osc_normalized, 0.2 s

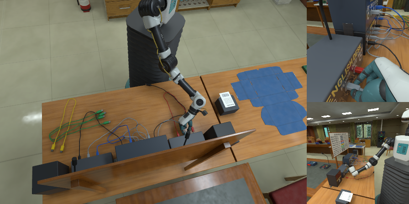R 523 -514 55, 46 -42 -78, -68 -74 0, 1, tips 15 36 123, 16 58 125, 7 45 63, -10 43 55, -22 42 51. Base. Camera 452 -997 1231, -17 42 -89, 86 51 8

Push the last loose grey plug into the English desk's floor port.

[0.000, 0.000, 0.000, 0.000, 0.000, 0.000, 1.00, -0.024, -0.170, 0.078, -0.032, 0.181, 0.091, 0.000, 0.000, 0.000, 0.000, 0.000, 0.000, 0.000, 0.000, 0.000, 0.000, 0.000, 0.000]
